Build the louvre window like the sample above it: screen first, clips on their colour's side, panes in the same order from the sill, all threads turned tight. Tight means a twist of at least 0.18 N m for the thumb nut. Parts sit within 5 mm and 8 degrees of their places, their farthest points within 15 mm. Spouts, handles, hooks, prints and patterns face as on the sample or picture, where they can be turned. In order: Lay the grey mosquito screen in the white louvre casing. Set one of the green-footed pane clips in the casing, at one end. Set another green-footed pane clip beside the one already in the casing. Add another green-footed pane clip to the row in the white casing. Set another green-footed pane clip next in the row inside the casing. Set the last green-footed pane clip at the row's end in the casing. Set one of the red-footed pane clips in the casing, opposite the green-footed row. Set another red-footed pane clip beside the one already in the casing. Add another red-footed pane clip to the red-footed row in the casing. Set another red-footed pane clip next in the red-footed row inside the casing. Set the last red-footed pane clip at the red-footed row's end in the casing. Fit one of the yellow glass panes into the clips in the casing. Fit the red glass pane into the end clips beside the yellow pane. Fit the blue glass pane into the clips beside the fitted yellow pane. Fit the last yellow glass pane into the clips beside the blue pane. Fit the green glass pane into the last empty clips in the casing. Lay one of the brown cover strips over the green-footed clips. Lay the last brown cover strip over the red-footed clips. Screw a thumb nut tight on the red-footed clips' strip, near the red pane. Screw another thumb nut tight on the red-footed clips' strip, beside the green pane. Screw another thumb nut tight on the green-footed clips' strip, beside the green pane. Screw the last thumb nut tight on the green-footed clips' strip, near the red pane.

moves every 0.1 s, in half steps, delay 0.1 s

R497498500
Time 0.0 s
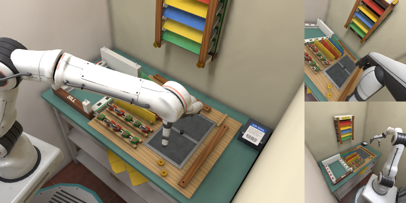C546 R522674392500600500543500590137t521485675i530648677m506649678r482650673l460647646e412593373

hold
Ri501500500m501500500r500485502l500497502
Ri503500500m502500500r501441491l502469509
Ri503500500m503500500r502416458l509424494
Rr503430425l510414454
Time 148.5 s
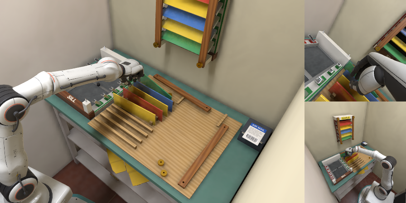C546 R477718499513597520547476585013t522549677i533583678m509584678r486557594l469556585e392638380

R549506437497518503500
R536516452497512500500
R524522470497508500500
R510524488
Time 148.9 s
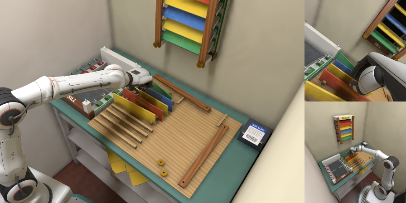C546 R488720485513598518560478577013t521549677i533583678m509584678r486557594l469556585e392637376

R502522494498502499500
hold
R500500500
hold
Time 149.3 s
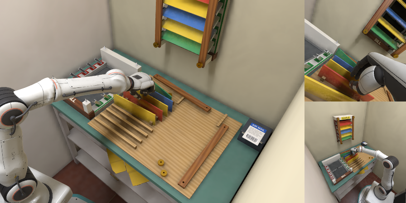C546 R489724483513598517561479576013t522549677i533583678m509584678r486557594l469556585e393637377

hold
R498498499
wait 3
R498498499
R497498500
hold
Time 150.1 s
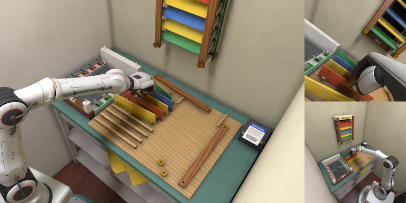C546 R489724483513598517561479576013t522549677i533583678m509584678r486557594l469556585e393637377

hold
hold
R485498480503500497500
R469496462505498497500
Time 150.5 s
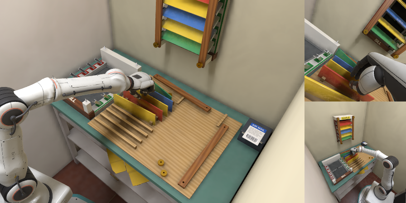C546 R488724482514598517561478576013t522549677i533583678m509584678r486557594l469556585e391637376

R458492450509496495500
R456494446511496493500
R459498446508496493500
R464500453508496493500
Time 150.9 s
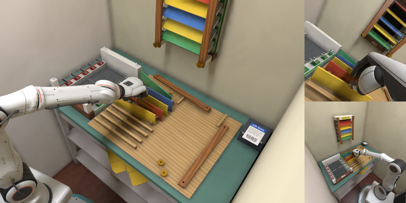C546 R479723471519595525558469576013t522549677i533583678m509584678r486557594l469556585e380634365

R474506469509494495500
R492514491508496496500
R509520508505498497500
R519520518504498495500
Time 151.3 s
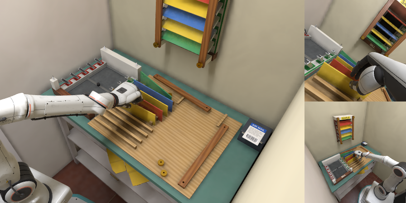C546 R477725469522593531554462575013t522549677i533583678m509584678r486557594l469556585e377634362

R521514522504498495500
R513506516
hold
hold
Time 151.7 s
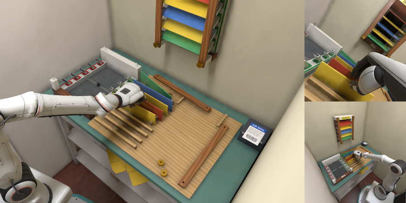C546 R480727472523592533553460575013t522549677i533583678m509584678r486557594l469556585e381634366

hold
hold
R505510507
R511524512499502502500
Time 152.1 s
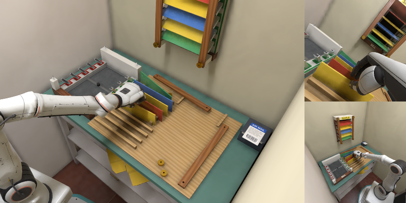C546 R480727472523591533553460575013t522549677i533583678m509584678r486557594l469556585e381634366

R513532516
R510528513
R510526510
R510522510i500498500m500498500
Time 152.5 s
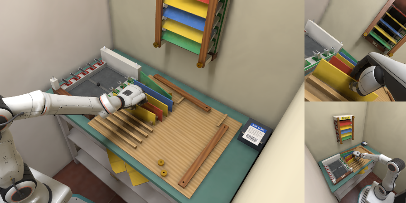C546 R483734475523592532554461575018t521544678i533583678m509584678r486557594l469556585e387635370

R507512508i500495500m500496500
Rm500496500
Ri500495500m500496500
Ri500495500m500496500
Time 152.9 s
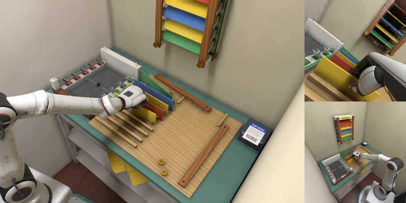C546 R483735476523592532554461575014t521544678i533579678m509580678r486557594l469556585e388636371

Ri500495500m500496500
Rm500496500
Rt501509498i500499499m500499499l501500499
Rt502521494i498495497m500495497r500501497l501500497
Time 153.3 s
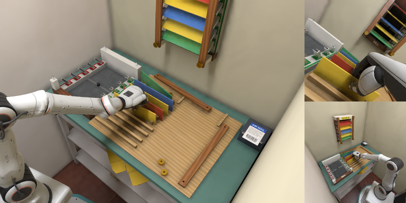C546 R483735476523592532554461575009t521544678i533573678m509575678r486557594l470556585e387636371

Rt503533489i497489495m499490494r500500496l501500496
Rt505540484i496486494m499487493r500500496
Rt504537485i497485493r500500496l501501496
Ri497484493m499487493r500500496
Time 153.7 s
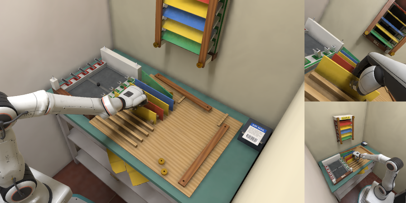C546 R483736476523592531554461575001t521550676i532572677m509573676r486557589l470556580e388636371

R503498503r500500496l501501497
Rr500501496l500501497
Rr500501496l500501497
hold
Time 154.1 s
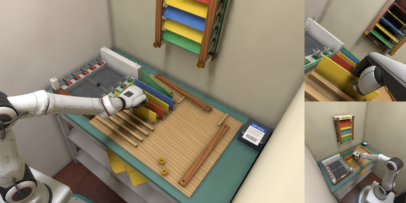C546 R483736476523592531554461575001t522550676i534571677m510573676r486558585l470558576e388636371

R500496503r499501496l500501497
R500478503
R502458504
R500438503r500502499l500501499
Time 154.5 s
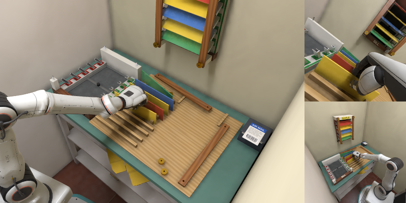C546 R484734476522593531554462575001t522550677i534571677m510572676r486558581l469559573e387636371

R497424503t504537485i495486494m498488493
R489432507500500500500
R490454510496500502500m498490495r499502499
R490460512497500503500
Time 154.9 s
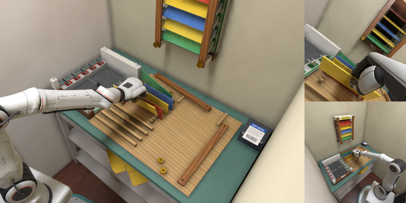C546 R482722477522593531554462575000t521551676i533571677m509571675r486560580l469560572e383635368

R486464517497500503500
R477470525496500502500
R472474534495500503500
R471476536496500505500
